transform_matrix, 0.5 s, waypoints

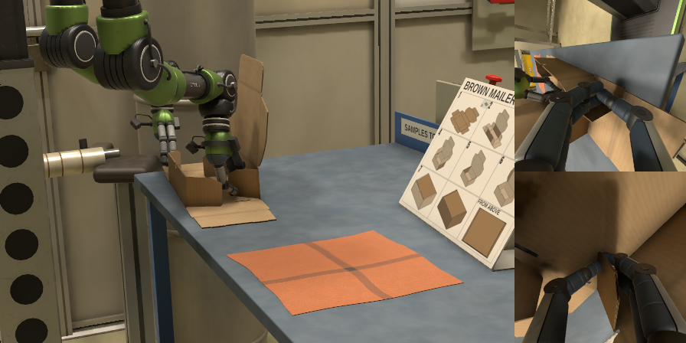R 367 10 22, 33 16 -93, 64 69 34, 0, tips 0 -6 143, 12 10 146, -12 7 146. L 286 284 40, -14 -73 -67, 4 67 -74, 0, tips 0 4 144, 12 -4 146, -12 -5 146. Base. Camera -243 -1759 536, 34 91 -25, 93 -36 -4
right matrix: -0.698 0.637 0.327 0.367 0.705 0.692 0.156 0.010 -0.127 0.340 -0.932 0.022; gripper: 0.000; thumb: 0.000 -0.006 0.143; index: 0.012 0.010 0.146; middle: -0.012 0.007 0.146
left matrix: -0.989 0.040 -0.140 0.286 0.131 0.667 -0.733 0.284 0.064 -0.744 -0.665 0.040; gripper: 0.000; thumb: 0.000 0.004 0.144; index: 0.012 -0.004 0.146; middle: -0.012 -0.005 0.146
base: 0.000 0.000 0.000

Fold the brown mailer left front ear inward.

right matrix: -0.700 0.638 0.320 0.366 0.703 0.694 0.154 0.009 -0.124 0.333 -0.935 0.015; thumb: 0.000 0.005 0.138; index: 0.012 -0.006 0.140; middle: -0.012 -0.008 0.139
left matrix: -0.991 0.039 -0.131 0.319 0.130 0.566 -0.814 0.246 0.042 -0.823 -0.566 0.037; thumb: 0.000 0.003 0.145; index: 0.012 -0.002 0.145; middle: -0.012 -0.004 0.146
